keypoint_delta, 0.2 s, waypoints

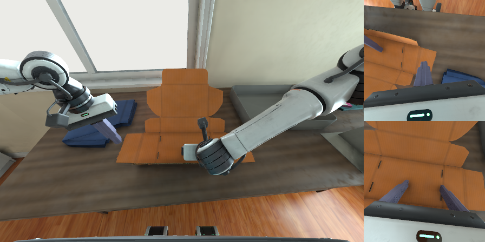R 70 459 268, 0 83 55, 100 0 0, 108. L -233 363 251, 14 99 4, -92 15 -35, 0. Base. Head 0 47. Camera 1278, 0 73 69, 100 0 0

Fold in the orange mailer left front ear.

R501514503502504497502504494 L501515482494500476506500466 B500500500 E499499
